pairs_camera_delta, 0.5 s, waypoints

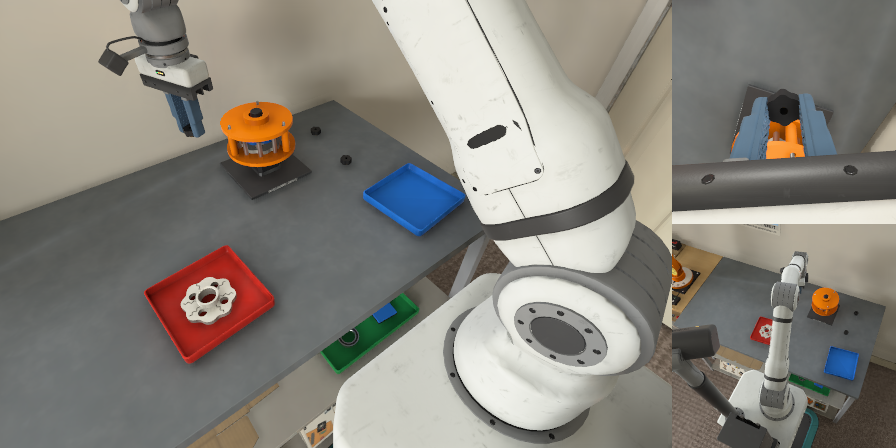R -261 -175 659, 0 69 72, -88 -35 33, 23. Base. Camera 541, 0 -70 -72

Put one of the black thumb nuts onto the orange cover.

position x=+39 y=-57 z=+50 rotation rx=-0.1 ry=-35.9 rz=-37.0 grip=-8 | base forward=+0 left=+0 turn_left=+0.0
